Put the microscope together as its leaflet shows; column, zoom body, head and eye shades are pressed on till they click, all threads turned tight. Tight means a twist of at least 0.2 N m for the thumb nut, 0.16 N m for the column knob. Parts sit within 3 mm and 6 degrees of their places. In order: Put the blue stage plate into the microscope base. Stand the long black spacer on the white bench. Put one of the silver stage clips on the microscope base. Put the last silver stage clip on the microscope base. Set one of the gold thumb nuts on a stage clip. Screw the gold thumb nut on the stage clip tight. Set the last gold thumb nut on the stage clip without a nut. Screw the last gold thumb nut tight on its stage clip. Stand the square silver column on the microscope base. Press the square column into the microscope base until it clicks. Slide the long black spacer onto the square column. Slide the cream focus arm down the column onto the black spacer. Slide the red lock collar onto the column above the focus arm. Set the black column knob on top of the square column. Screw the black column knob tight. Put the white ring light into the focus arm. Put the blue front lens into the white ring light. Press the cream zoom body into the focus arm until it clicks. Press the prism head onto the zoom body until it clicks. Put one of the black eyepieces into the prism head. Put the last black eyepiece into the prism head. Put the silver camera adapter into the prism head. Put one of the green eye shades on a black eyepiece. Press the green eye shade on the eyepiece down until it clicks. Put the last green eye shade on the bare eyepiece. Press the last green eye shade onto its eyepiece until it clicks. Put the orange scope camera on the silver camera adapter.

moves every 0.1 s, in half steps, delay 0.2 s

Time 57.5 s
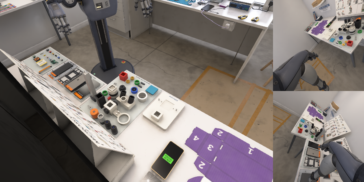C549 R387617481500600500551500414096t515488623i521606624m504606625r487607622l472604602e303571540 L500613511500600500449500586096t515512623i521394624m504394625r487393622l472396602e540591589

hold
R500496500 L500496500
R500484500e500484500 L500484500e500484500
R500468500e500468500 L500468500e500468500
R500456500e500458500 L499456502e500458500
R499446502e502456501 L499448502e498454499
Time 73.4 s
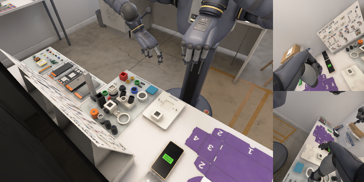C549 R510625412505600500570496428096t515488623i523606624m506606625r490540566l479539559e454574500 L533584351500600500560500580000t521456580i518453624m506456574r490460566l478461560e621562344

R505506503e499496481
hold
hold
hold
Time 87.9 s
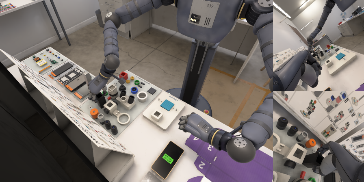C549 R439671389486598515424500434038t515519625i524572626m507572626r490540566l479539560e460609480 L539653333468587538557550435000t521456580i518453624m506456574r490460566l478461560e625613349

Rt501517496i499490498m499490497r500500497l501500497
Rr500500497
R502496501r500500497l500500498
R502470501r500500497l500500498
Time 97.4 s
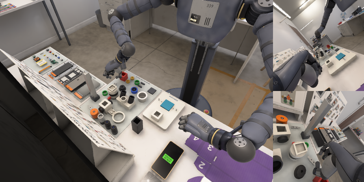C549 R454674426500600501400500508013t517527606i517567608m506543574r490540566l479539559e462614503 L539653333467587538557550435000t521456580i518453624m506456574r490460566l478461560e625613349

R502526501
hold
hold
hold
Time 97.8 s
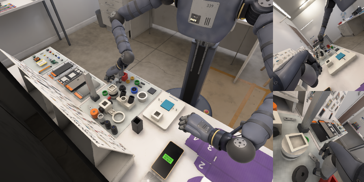C549 R453686429500600500401500515013t517527606i517567608m506543574r490540566l479539559e464617503 L539653333468587538557550435000t521456580i518453624m506456574r490460566l478461560e625613349

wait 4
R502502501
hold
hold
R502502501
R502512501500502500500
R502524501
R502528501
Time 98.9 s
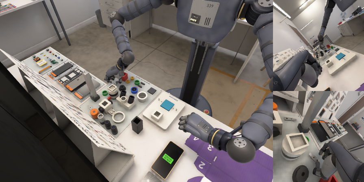C549 R453686428500600500401500515013t517527606i517567608m506543574r490540566l479539559e464618503 L539653333468587538557550435000t521456580i518453624m506456574r490460566l478461560e625613349

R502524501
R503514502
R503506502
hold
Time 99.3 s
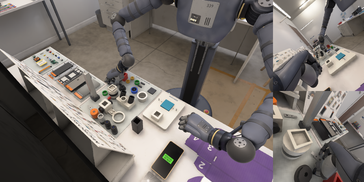C549 R453691428500600500401500516013t517527606i517567607m506543574r490540566l479539559e465620502 L539653333468587538557550435000t521456580i518453624m506456574r490460566l478461560e625613349

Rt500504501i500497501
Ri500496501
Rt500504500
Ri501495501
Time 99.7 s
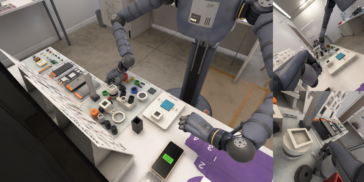C549 R453691428500600500401500516011t517529606i517566607m506543574r490540566l479539559e465620502 L539653333467587538557550435000t521456580i518453624m506456574r490460566l478461560e625613349

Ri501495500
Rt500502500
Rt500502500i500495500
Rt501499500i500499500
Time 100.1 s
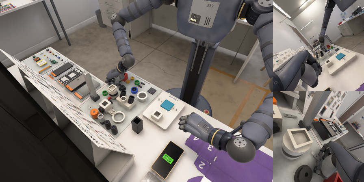C549 R453691428500600500401500516006t517532606i518562607m506543574r490540566l479539559e465620502 L539653333468587538557550435000t521456580i518453624m506456574r490460566l478461560e625613349

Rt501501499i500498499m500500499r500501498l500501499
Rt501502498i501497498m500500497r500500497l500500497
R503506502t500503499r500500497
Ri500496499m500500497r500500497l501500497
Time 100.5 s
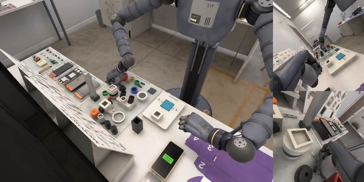C549 R453691428500600500401500516005t518532606i518561607m506543573r490540565l479539559e465620502 L539653333468587538557550435000t521456580i518453624m506456574r490460566l478461560e625613349

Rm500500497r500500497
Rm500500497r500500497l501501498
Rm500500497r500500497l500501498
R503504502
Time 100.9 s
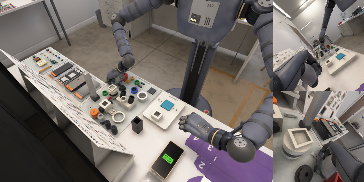C549 R453691428500600500401500516004t518533606i518560607m506543569r490540561l479539555e465620502 L539653333467587538557550435000t521456580i518453624m506456574r490460566l478461560e625613349

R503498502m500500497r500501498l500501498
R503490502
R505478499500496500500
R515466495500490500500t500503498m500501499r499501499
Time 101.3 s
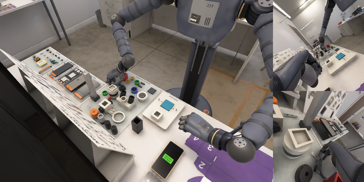C549 R453690428500600500401500516004t518533606i518560607m506543566r491541559l479541553e465620502 L539653333468587538557550435000t521456580i518453624m506456574r490460566l478461560e625613349

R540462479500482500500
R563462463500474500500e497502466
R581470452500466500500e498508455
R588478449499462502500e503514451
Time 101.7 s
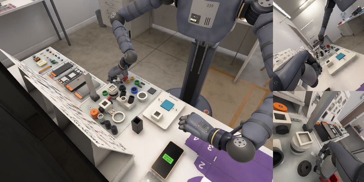C549 R459683425500600500400500507004t518533606i518560607m506544564r490541558l479541552e464619502 L539653333468587538557550435000t521456580i518453624m506456574r490460566l478461560e625613349

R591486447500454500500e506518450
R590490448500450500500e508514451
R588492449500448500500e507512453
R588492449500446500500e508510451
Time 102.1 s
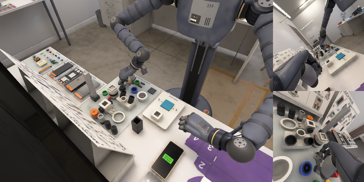C549 R477679414500600501403500476004t518533606i518560607m506544564r490541558l479541552e465621494 L539653333468587538557550435000t521456580i518453624m506456574r490460566l478461560e625613349

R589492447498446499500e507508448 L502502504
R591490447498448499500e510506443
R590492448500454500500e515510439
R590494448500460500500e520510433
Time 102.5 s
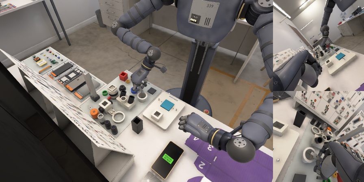C549 R496677403500600500419500441004t518533606i518560607m506544564r490541558l479541552e466623484 L539653333468587538557550435000t521456580i518453624m506456574r490460566l478461560e625613349

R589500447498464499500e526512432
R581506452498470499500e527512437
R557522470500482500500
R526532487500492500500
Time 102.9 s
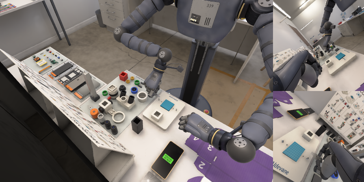C549 R515676392499600500440499420004t518533606i518560607m506544564r490541558l479541552e471625471 L539653333468587538557550435000t521456580i518453624m506456574r490460566l478461560e625613349

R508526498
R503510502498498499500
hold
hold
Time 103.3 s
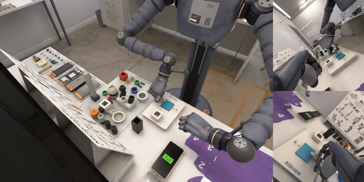C549 R521681389499600500445500417004t518533606i518560607m506544564r490541558l479541552e475628466 L539653333468587538557550435000t521456580i518453624m506456574r490460566l478461560e625613349

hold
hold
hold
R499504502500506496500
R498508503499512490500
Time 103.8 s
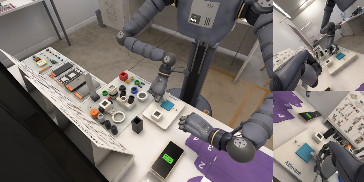C549 R521680389500600500445499416004t518533606i518560607m506544564r490541558l479541552e475628466 L539653333468587538557550435000t521456580i518453624m506456574r490460566l478461560e625613349

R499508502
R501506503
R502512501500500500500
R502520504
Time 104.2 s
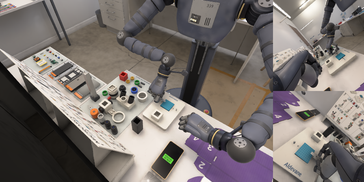C549 R520682389504600499441502419004t518533606i518560607m506544564r490541558l479541552e475629467 L539653333468587538557550435000t521456580i518453624m506456574r490460566l478461560e625613349

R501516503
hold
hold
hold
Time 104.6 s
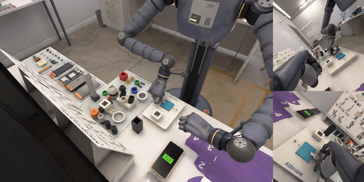C549 R521684389504600499441502419004t518533606i518560607m506544564r490541558l479541552e476631468 L539653333467587538557550435000t521456580i518453624m506456574r490460566l478461560e625613349

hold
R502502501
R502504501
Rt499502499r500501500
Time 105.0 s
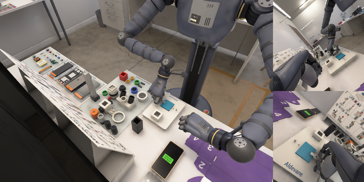C549 R521684389504600499441502419004t518533606i518560607m506544564r490541558l479541552e476631468 L539653333468587538557550435000t521456580i518453624m506456574r490460566l478461560e625613349

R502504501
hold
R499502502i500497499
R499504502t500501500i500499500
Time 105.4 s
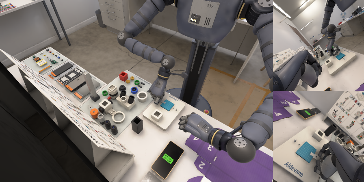C549 R521685389504600499441502419004t517533606i518560607m506544564r490542558l479541552e476631468 L539653333468587538557550435000t521456580i518453624m506456574r490460566l478461560e625613349

R501506503t500499500i500501500
Rt500498500i500503500
Rt500496500i499504500
Rt500496500i499504500
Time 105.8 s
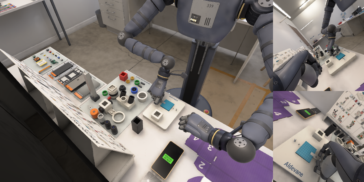C549 R520685389504600499441502419005t517532606i518560608m506544564r490542558l479541552e476631468 L539653333468587538557550435000t521456580i518453624m506456574r490460566l478461560e625613349

Ri499503500m500499504r500498503l500499502
Ri500502500m500500506r500498504l501498503
Rm500499507r500498504l500499505
R501496503t500499500i500502500m500500506r500499503
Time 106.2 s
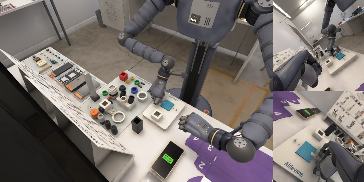C549 R521686389504600499441502419011t517528606i517565608m506544567r490541559l479540553e476631468 L539653333468587538557550435000t521456580i518453624m506456574r490460566l478461560e625613349

R501474503r500500502l500500503
R495448501r500500502e485474486
R472432500502502501500m500500501r500500502l500500502e475460492
R446430501502504504500r500500502e467454504
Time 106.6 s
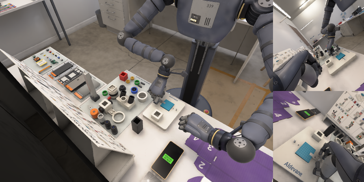C549 R520682389504600499441502419013t517527606i517567608m506543573r490540563l479539558e476630468 L539653333468587538557550435000t521456580i518453624m506456574r490460566l478461560e625613349

R422448503504504505500e464454518
R406468503504502505500
R398486501503502506500
R397496502505504507500
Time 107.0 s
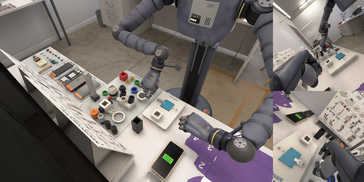C549 R507669389501600501439502421013t517527606i517567608m506543574r490540565l478539560e469622469 L539653333468587538557550435000t521456580i518453624m506456574r490460566l478461560e625613349

R397502502505504507500
R395504501505504507500e482472522
R395504501505506507500e485472514
R397506502507506508500
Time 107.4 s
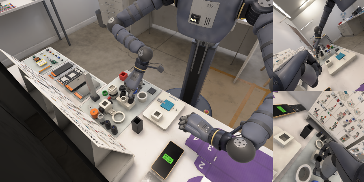C549 R485668389497600505437502422013t517527606i517567608m506543574r490540565l478539560e463615477 L539653333467587538557550435000t521456580i518453624m506456574r490460566l478461560e625613349

R397504502506504510500
R397504502504504509500
R397506502505506507500
R398510501505504507500
